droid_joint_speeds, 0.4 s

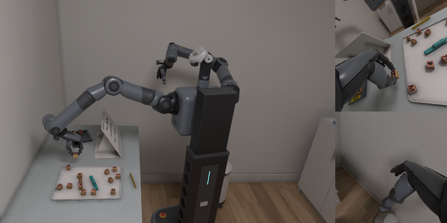R joints 103 38 -62 93 -107 95 -106, 497 85 331, 0 0 -100, 100 0 0, 96, tips 17 -13 122, 29 106 123, 6 107 125, -18 107 121. L joints -17 119 -88 67 17 90 -1, 77 684 87, 0 0 -100, -22 97 0, 7, tips 16 -29 123, 25 -62 125, 6 -44 66, -13 -41 58. Torso joints 626. Base. Camera -1256 694 959, 85 -32 -42, -32 -94 8

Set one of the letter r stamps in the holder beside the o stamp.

[0.00, 0.00, 0.00, 0.00, 0.00, 0.00, 0.00, 0.00, 0.000, 0.000, 0.000, 0.000, 0.000, 0.000, 0.000, 0.000, 0.000, 0.000, 0.000, 0.000, 0.29, -0.04, 0.98, -0.08, -1.74, 0.04, -0.42, 1.00, 0.003, -0.002, -0.002, 0.000, 0.000, 0.000, 0.000, 0.000, -0.003, 0.000, 0.000, 0.000, 0.000, 0.000, 0.000, 0.000]
